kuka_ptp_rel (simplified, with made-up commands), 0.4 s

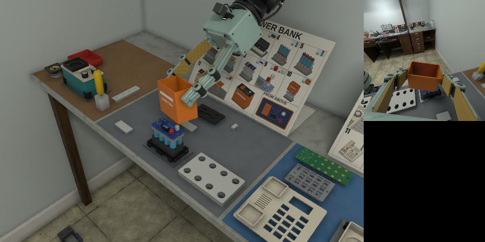R joints 45 52 83 42 87 -130, 710 -362 205, 12 82 -56, 93 -28 -21, 99. Torso joints 150. Camera 261 115 643, 52 -57 -64, -73 -69 1

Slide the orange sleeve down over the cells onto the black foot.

PTP_REL {A1 -2.72, A2 2.65, A3 -4.43, A4 -3.42, A5 2.17, A6 -13.60}
GRIP(82.7)
